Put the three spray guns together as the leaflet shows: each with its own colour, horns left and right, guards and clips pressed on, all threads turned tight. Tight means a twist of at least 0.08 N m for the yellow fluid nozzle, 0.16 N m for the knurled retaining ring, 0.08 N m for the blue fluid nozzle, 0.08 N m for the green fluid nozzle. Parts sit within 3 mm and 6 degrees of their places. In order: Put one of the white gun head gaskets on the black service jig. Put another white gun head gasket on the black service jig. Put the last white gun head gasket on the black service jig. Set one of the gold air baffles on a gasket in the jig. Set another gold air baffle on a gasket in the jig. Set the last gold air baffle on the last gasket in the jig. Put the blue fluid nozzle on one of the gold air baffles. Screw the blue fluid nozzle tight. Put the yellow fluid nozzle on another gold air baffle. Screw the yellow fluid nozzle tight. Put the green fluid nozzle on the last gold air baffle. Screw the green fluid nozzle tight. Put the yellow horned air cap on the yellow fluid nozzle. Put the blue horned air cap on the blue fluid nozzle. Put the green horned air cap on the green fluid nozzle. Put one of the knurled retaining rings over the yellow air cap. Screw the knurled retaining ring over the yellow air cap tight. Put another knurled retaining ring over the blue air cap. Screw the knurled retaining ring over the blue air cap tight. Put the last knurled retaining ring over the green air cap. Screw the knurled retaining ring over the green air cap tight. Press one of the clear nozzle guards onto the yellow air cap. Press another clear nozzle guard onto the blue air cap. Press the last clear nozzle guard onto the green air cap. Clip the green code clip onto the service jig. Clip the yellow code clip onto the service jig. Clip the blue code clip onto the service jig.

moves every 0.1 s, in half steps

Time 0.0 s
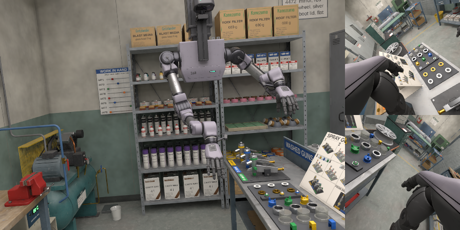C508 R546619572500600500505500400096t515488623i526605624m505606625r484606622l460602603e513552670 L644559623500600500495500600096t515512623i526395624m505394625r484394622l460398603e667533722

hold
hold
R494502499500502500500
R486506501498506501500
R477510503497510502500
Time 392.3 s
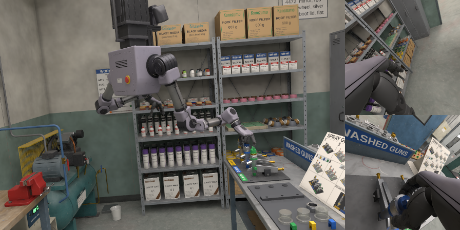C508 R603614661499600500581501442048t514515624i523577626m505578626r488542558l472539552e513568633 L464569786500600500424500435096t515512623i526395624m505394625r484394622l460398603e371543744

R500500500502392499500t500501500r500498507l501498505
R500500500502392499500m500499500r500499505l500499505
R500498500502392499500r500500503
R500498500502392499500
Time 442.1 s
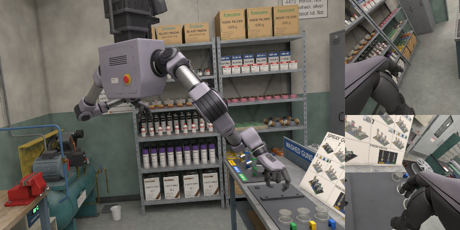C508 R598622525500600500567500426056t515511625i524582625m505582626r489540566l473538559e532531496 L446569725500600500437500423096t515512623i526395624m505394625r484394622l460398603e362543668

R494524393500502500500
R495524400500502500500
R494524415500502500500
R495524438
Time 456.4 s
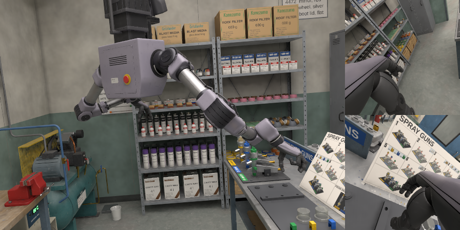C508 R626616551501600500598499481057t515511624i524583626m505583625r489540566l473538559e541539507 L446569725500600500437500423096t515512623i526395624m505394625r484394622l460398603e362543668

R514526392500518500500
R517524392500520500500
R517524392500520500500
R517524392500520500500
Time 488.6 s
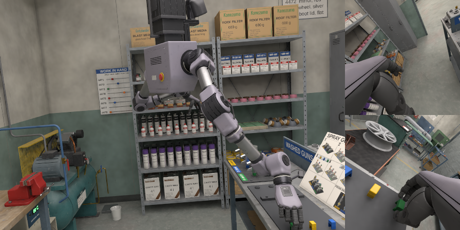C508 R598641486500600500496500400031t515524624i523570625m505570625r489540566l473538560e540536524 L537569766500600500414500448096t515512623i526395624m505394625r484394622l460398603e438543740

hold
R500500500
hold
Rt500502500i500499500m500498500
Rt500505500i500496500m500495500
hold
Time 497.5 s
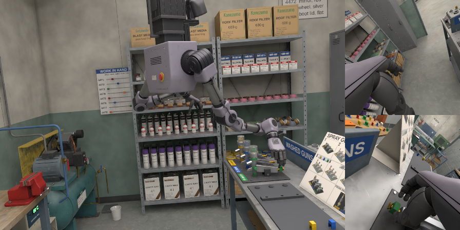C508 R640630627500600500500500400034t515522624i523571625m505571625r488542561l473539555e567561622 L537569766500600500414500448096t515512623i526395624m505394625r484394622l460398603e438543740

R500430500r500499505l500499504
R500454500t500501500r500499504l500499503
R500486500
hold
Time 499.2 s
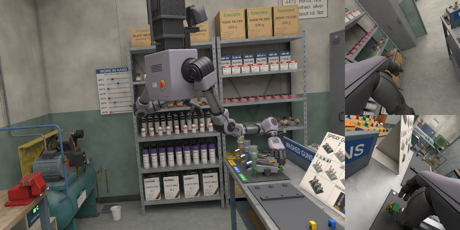C508 R640630627500600499500499400033t515523624i523571625m505571625r489540566l473538560e565572622 L537579766500600500414500448096t515512623i526395624m505394625r484394622l460398603e438553740

R489490450t500502500i500498500m500499500
R483492420t501512498i500494499m500495499r500500498l500500498
R481496401t500501500i500499500m500499500r500499500l500499500
R479498392i500501500r500500501
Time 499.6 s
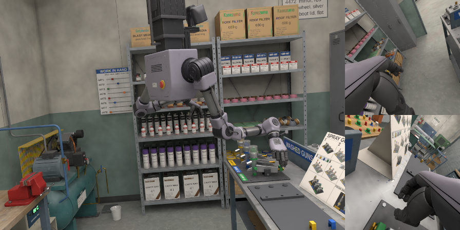C508 R636628612500600500500500400023t516529623i522567625m505568624r489540565l473538558e560577609 L537579766500600500414500448096t515512623i526395624m505394625r484394622l460398603e438553740

R479498392500498500500m500502501r500500501l500500501
R480498394
R479500392500500500500
R480500391
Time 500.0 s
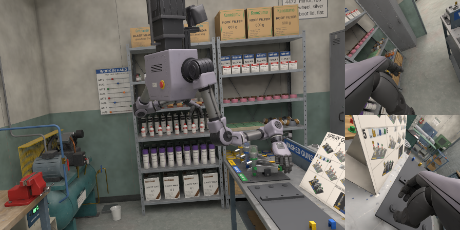C508 R632628588500600501501501400031t515524624i522570625m505570625r489540566l473537559e554579587 L537579766500600500414500448096t515512623i526395624m505394625r484394622l460398603e438553740

R480500391500502500500
R482500392
R482500397
R483500394500502500500
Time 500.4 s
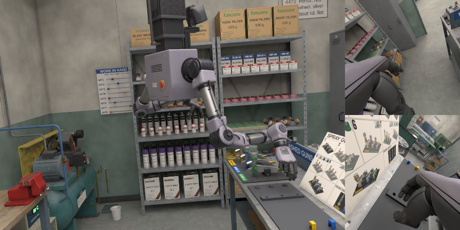C508 R628628564500600501500501400031t515524624i522570625m505570625r489540566l473538559e551574562 L537579766500600500414500448096t515512623i526395624m505394625r484394622l460398603e438553740

R482500397
R483500394498502501500
R484500396
R483500394500502500500
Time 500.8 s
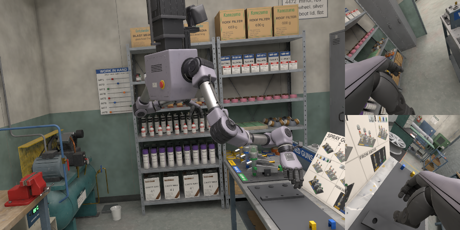C508 R624628541500600500498500400031t515524624i522570625m505570625r489540566l473538559e550560539 L537579766500600500414500448096t515512623i526395624m505394625r484394622l460398603e438553740

R482500390
R482500390500502500500
R483500391
R482498390
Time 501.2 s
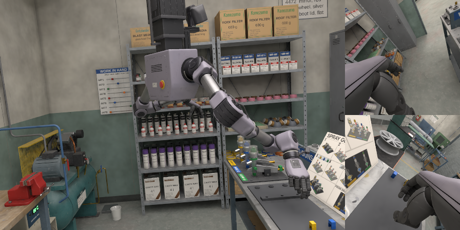C508 R621628517500600500497500400031t515524624i522570625m505570625r489540566l473538559e553539522 L537579766500600500414500448096t515512623i526395624m505394625r484394622l460398603e438553740

R482500392500502500500
R482502392
R484502398
R486506414
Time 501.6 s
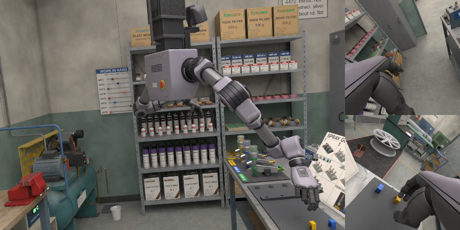C508 R617629494500600501496501400031t515524624i522570625m505570625r489540566l473538559e557524516 L537579766500600500414500448096t515512623i526395624m505394625r484394622l460398603e438553740

R489512437
R492520468
R498522491
R500516503
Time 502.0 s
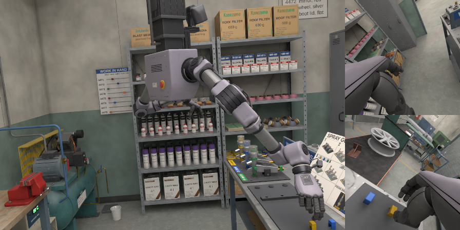C508 R616632485500600501496501400031t515524624i522570625m505570625r489540566l473538559e554530517 L537579766500600500414500448096t515512623i526395624m505394625r484394622l460398603e438553740

hold
R500502500
hold
hold
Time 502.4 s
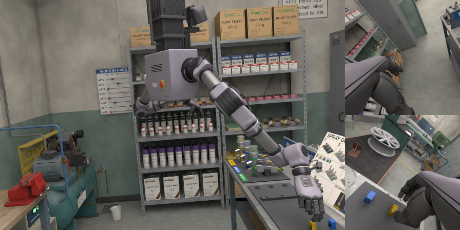C508 R615633485500600501496501400031t515524624i522570625m505570625r489540566l473538559e553532518 L537579766500600500414500448096t515512623i526395624m505394625r484394622l460398603e438553740

R501512502500502500500
R500526503
R498532504
R497528502497500500500
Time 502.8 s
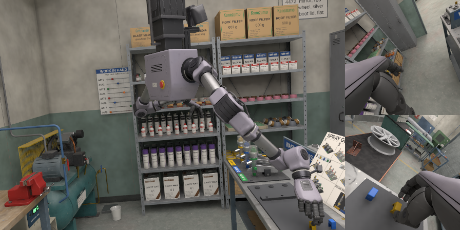C508 R615638486500600501495501400031t515524624i522570625m505570625r489540566l473538559e552539521 L537579766500600500414500448096t515512623i526395624m505394625r484394622l460398603e438553740

R500520500
R500516500
R500508500
hold
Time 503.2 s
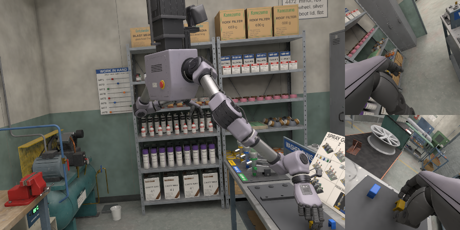C508 R615641486500600500495500400031t515524624i522570625m505570625r489540566l473538559e551544524 L537579766500600500414500448096t515512623i526395624m505394625r484394622l460398603e438553740

hold
Rt500501500i500499500m500498500
Rt500504500i500495500m500495500
Rm500495500
Rt500504500i500495500m500495500
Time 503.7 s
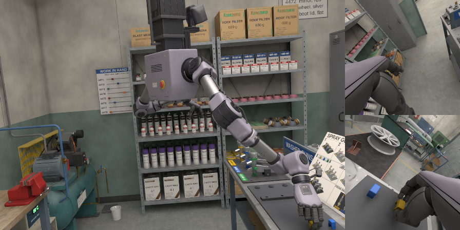C508 R615641486500600500495500400024t515527624i522566625m505566625r489540566l473538559e551544524 L537579766500600500414500448096t515512623i526395624m505394625r484394622l460398603e438553740

Rt500503500i500495500m500495500
Rt500503500i500495500m500495500
Rt500500501i500495500m500494500
Rt500505499i500497499m500497499
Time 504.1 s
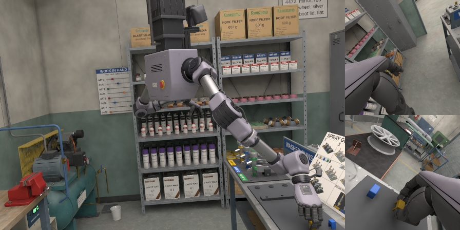C508 R615641486500600499495499400019t515528625i522561626m505562626r489540566l473538559e551544524 L537579766500600500414500448096t515512623i526395624m505394625r484394622l460398603e438553740

Rt502519494i499492497m500492496r500500498l500500498
Rt503531488i499488495m500488493r500500497
Rt504533486i499485494m500485492r500500497l500500497
R500494500502500499500t504532486i499483493m500484492r500500497
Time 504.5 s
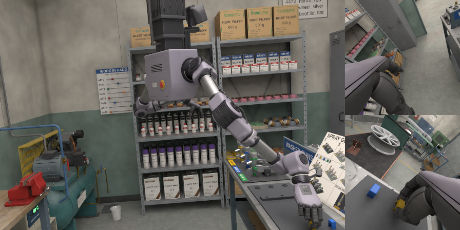C508 R615641486500600500495500400015t515531624i522561625m505561625r489540563l473538557e551544524 L537579766500600500414500448096t515512623i526395624m505394625r484394622l460398603e438553740

R500488500r500500497l500500498
R500474497r500500497l500500498
R502464503500498500500r500500497l500500498
R504466522500486500500
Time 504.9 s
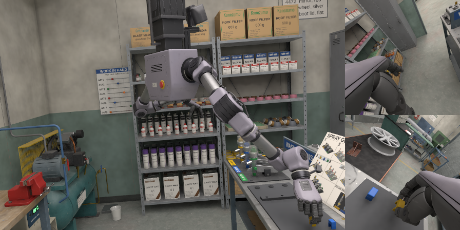C508 R616636486501600500496500400015t515531624i522561625m505561625r489540560l473538555e552536520 L537579766500600500414500448096t515512623i526395624m505394625r484394622l460398603e438553740

R506476546501472502500r500501497l500501498
R507486573501464502500
R509492589500462500500
R509496599500462500500r500501499l500501498
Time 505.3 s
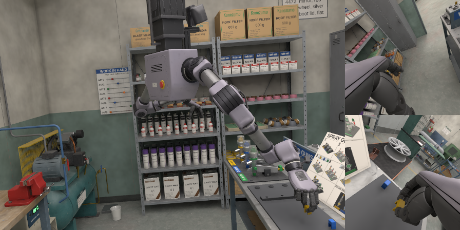C508 R617632501500600500521500402015t515531624i522561625m505561625r488541557l473538553e551529516 L537579766500600500414500448096t515512623i526395624m505394625r484394622l460398603e438553740

R511496601503462500500
R513494601503462500500
R513494594500462500500r500501499l500501499
R509494589500462500500
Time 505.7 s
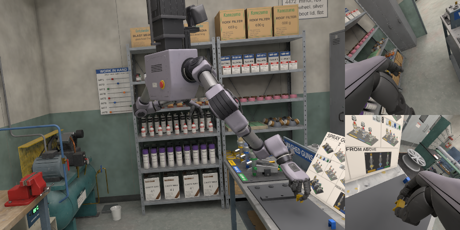C508 R619631522500600500548500412015t515531624i522561625m505561625r488542556l472539551e546534518 L537579766500600500414500448096t515512623i526395624m505394625r484394622l460398603e438553740

R509494589502462499500
R510492584502464499500
R510490584500464500500
R511490585500464500500
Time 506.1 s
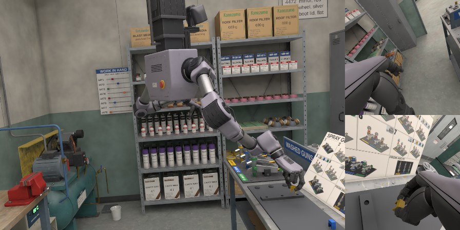C508 R621629541500600500570500429015t515531624i522561625m505561625r488543556l472540551e540544523 L537579766500600500414500448096t515512623i526395624m505394625r484394622l460398603e438553740

R510492587503462500500
R508490585503462500500
R510490584500462500500
R511490585500462500500
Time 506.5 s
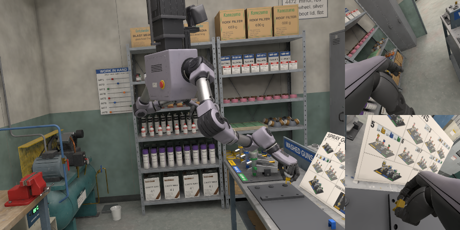C508 R623626560499600500588500452015t515531624i522561625m505561625r488543556l472540551e535554530 L537579766500600500414500448096t515512623i526395624m505394625r484394622l460398603e438553740

R511490588502462499500
R510490587502464499500
R510490587500464500500
R511490588500462500500
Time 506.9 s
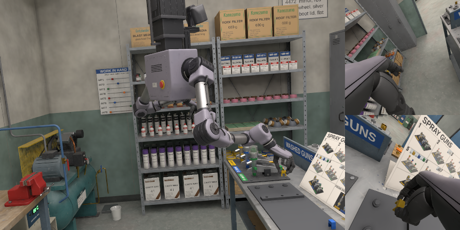C508 R625624579500600500598500478015t515531624i522561625m505561625r488543556l472540551e531565543 L537579766500600500414500448096t515512623i526395624m505394625r484394622l460398603e438553740

R511490588501462502500
R510490587501462502500
R508490585500462500500
R510490587500462500500
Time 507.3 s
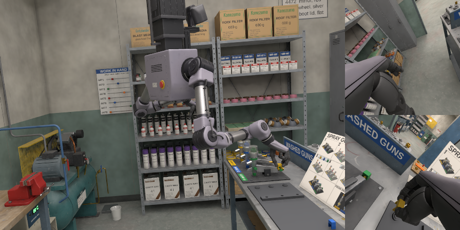C508 R627622598500600500600501506015t515531624i522561625m505561625r488543556l472540551e531574558 L537579766500600500414500448096t515512623i526395624m505394625r484394622l460398603e438553740

R511490588502462499500
R511490585502462499500
R510492587500462500500
R510494587501462502500
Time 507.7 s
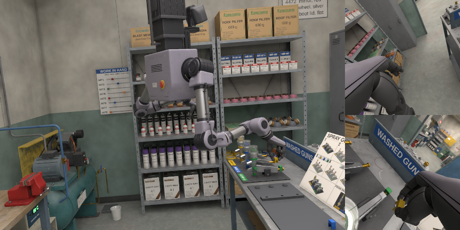C508 R630620618500600500594500535015t515531624i522561625m505561625r488543556l472540551e534580575 L537579766500600500414500448096t515512623i526395624m505394625r484394622l460398603e438553740

R510496584501462502500
R511500585500462500500
R510504587500464500500
R510504587500464500500
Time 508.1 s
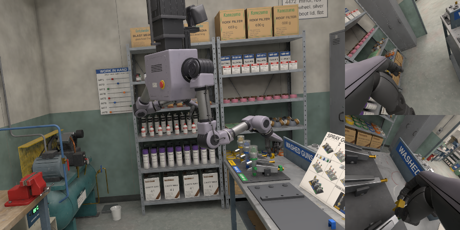C508 R632620637500600499580501559015t515531624i522561625m505561625r488543556l472540551e539582591 L537579766500600500414500448096t515512623i526395624m505394625r484394622l460398603e438553740

R510506584500462500500
R510508584500462500500
R510508587502464499500
R511508588503464500500
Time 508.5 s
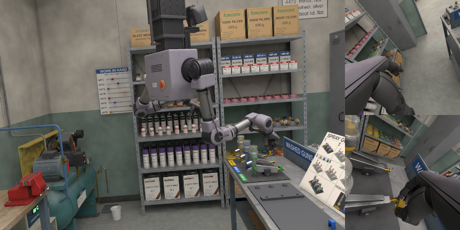C508 R634622656500600499560500580015t515531624i522561625m505561625r488543556l472540551e547580606 L537579766500600500414500448096t515512623i526395624m505394625r484394622l460398603e438553740

R512508590501462502500
R513506597500462500500
R512506603500462500500
R511508598500464500500
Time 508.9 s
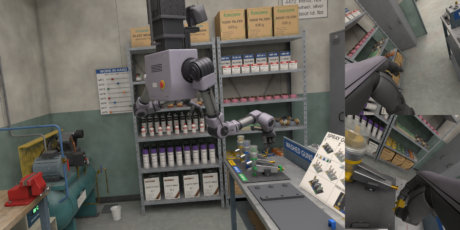C508 R636624677500600499535501594015t515531624i522561625m505561625r488543556l472540551e557575621 L537579766500600500414500448096t515512623i526395624m505394625r484394622l460398603e438553740

R511508595502462499500
R508512578502464499500
R505516558500466500500
R502522529500480500500
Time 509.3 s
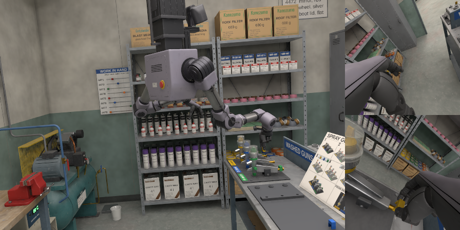C508 R638626694500600499508501600015t515531624i522561625m505561625r488543556l472540551e569565633 L537579766500600500414500448096t515512623i526395624m505394625r484394622l460398603e438553740

R502524509
R499518498
hold
R502500499
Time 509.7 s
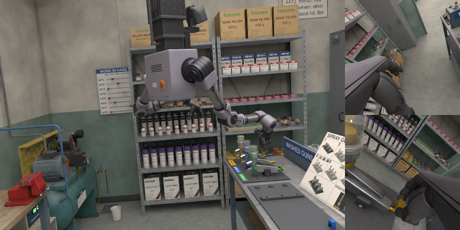C508 R638630695500600499505501600015t515531624i522561625m505561625r488543556l472540551e571563633 L537579766500600500414500448096t515512623i526395624m505394625r484394622l460398603e438553740

hold
hold
hold
R500502500
R501506502501498502500
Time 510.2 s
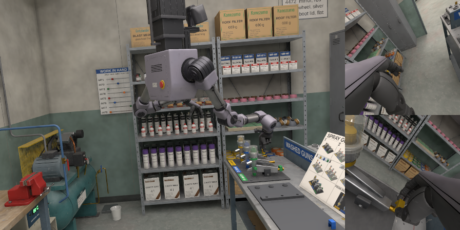C508 R638630695500600500506500600015t515531624i522561625m505561625r488543556l472540551e571563633 L537579766500600500414500448096t515512623i526395624m505394625r484394622l460398603e438553740

R503510500
R503510500
R500512500
R498512501
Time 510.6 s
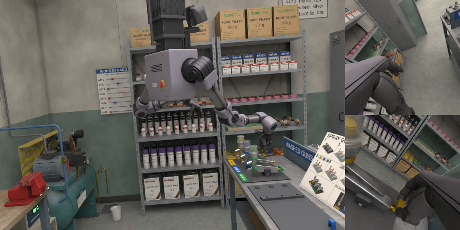C508 R638632695499600500505500600015t515531624i522561625m505561625r488543556l472540551e573562633 L537579766500600500414500448096t515512623i526395624m505394625r484394622l460398603e438553740

R500510500
R500510500
R500510500
R500510500
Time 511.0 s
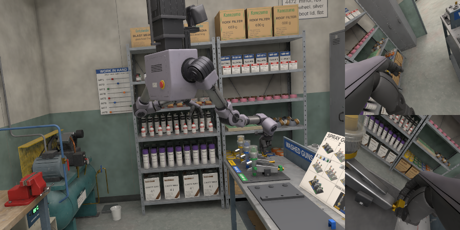C508 R638635695499600500505500600015t515531624i522561625m505561625r488543556l472540551e574562634 L537579766500600500414500448096t515512623i526395624m505394625r484394622l460398603e438553740

R500510500
R500510500
R497512500
R497514500
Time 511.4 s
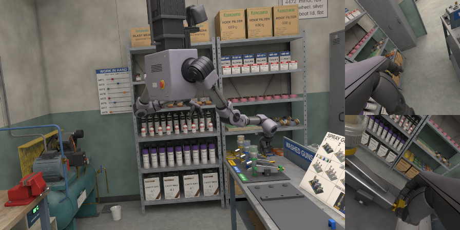C508 R639636695500600500505500600015t515531624i522560625m505561625r488543556l472540551e575561634 L537579766500600500414500448096t515512623i526395624m505394625r484394622l460398603e438553740

R497518500
R496520498
R496524498
R496528498
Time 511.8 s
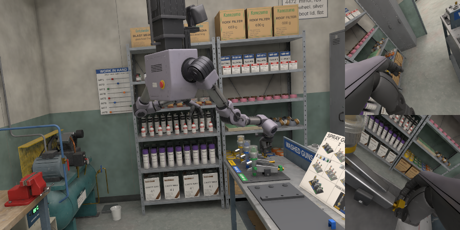C508 R639637696500600500505500600014t515530624i522559624m505559624r488543556l472540551e575560634 L537579766500600500414500448096t515512623i526395624m505394625r484394622l460398603e438553740

R497500500500500500500
R496496498
R496500501
hold
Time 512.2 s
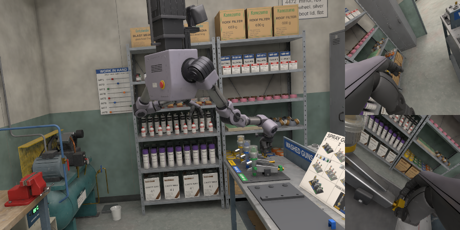C508 R639637695500600500505500600013t516530624i522560625m505558624r488543556l472540551e575561634 L537579766500600500414500448096t515512623i526395624m505394625r484394622l460398603e438553740

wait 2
R494500499t502523492i499488496m500490495
R494498499500498500500t500507498i500496499m500497499
Rt500499500i500500499m500501500
Ri500500499
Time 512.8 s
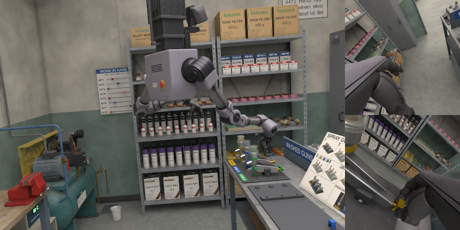C508 R639637695500600500504500600016t516529624i522561625m505560625r488543556l472540551e575561634 L537579766500600500414500448096t515512623i526395624m505394625r484394622l460398603e438553740

Rt500499500i500501500m500500499
R496496501m500500499
R496490501t500497500i500502500m500502499
R496482501t500493500i501506500m500508500r500499503l500499503
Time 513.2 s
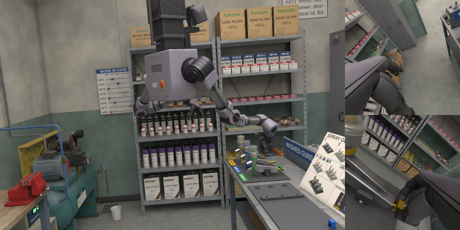C508 R638635695500600500504500600020t515527624i522563625m505562625r488543556l472540551e574562634 L537579766500600500414500448096t515512623i526395624m505394625r484394622l460398603e438553740

R497470500t500493500i501507500m500510500r500498506l501498505
R499458496500502500500t500497500r500497507l501498506
R500460477500516500500i500503500m500503500r500499506l500499505
R500472454500530500500r500500504l500500504
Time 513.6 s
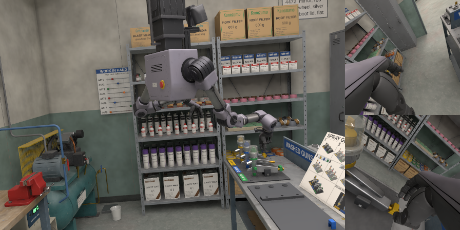C508 R638628694500600500509500600034t515522624i523570625m505572625r489540563l473538557e569565632 L537579766500600500414500448096t515512623i526395624m505394625r484394622l460398603e438553740

R497484428500536500500r500500503
R498492410500538500500
R498498400498538501500
R498502397498538501500
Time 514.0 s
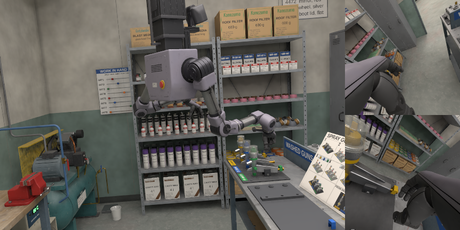C508 R638625675500600500536500593034t515522624i523571625m505571625r489540566l473538559e558575619 L537579766500600500414500448096t515512623i526395624m505394625r484394622l460398603e438553740

R498502400500538500500
R496500404500538500500
R497500408500538500500
R496498411500538500500
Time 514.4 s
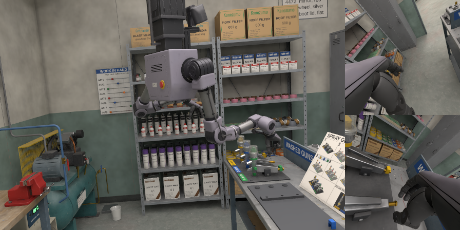C508 R637625654500600501561499579034t515522624i523571625m505571625r489540566l473538559e549580604 L537579766500600500414500448096t515512623i526395624m505394625r484394622l460398603e438553740

R498496413498536501500
R497496416498536501500
R499494414500538500500
R498496413500538500500
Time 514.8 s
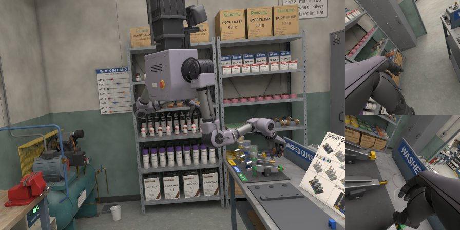C508 R637624635500600501581500559034t515522624i523571625m505571625r489540566l473538559e544581589 L537579766500600500414500448096t515512623i526395624m505394625r484394622l460398603e438553740

R496498414500538500500
R496500414499538498500
R497502416499536498500
R499502414498536501500
